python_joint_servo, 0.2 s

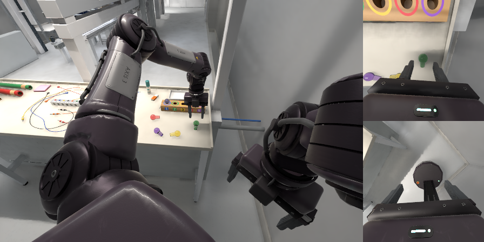R joints 146 6 -106 117 -52 44 -151, 303 54 242, 0 0 -100, 0 -100 0, 110. L joints -57 134 21 73 -51 41 -24, 531 457 67, -3 -13 -99, 65 -76 8, 50. Torso joints 731. Camera 108 66 586, 46 55 -70, 77 -64 0
right.servo_j([2.551, 0.102, -1.845, 2.049, -0.904, 0.776, -2.629])
right.gripper.move(0.110)
left.servo_j([-0.999, 2.335, 0.373, 1.266, -0.892, 0.709, -0.427])
left.gripper.move(0.050)
torso.move(0.731)

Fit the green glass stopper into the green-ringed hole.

right.servo_j([2.550, 0.101, -1.846, 2.047, -0.904, 0.776, -2.631])
left.servo_j([-1.045, 2.334, 0.385, 1.255, -0.859, 0.693, -0.413])
